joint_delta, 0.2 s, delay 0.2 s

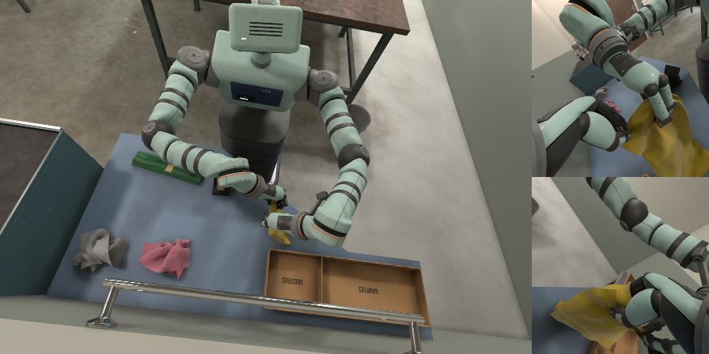R joints 102 31 -52 79 118 -78 -6, 561 108 199, 13 15 -98, -7 99 14, 0, tips 13 36 102, 18 47 105, 4 48 104. L joints 101 43 -45 55 151 -119 -4, 623 112 219, -18 0 -98, -3 100 0, 0, tips 13 -35 103, 17 -47 104, 3 -46 104. Torso joints 118. Base. Camera 810 32 875, -44 5 -90, -11 99 11

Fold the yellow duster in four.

R522560526523569448515500t501505498i500496499m500499499 L577448486430516477536500t501494498i500504499m500501500
